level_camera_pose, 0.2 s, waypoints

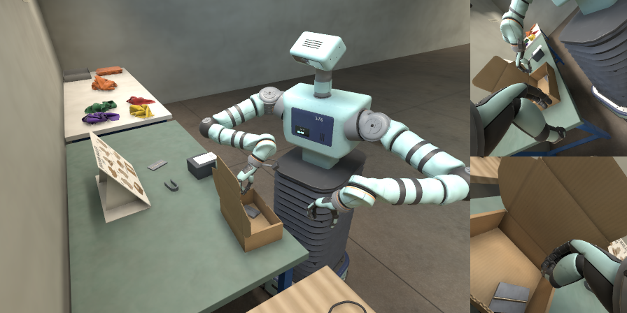R 13 665 874, -1 100 0, -91 -1 -41, 0, tips 14 39 100, 18 48 103, 4 50 103. L 256 629 660, 0 100 0, 71 0 -70, 49, tips 13 -9 104, 17 -70 105, 3 -70 105. Base. Camera 1576, -2 50 87, 100 4 0
R503666469499600500409499459000t500500500i500500500m500500500 L564657415500600500571500430049t500500500i500500500m500500500 B500500500

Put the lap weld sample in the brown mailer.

R503666469500600500410500457006t499493505i500501502m500500502 L564657415500600500571500429049m500499500 B500500499
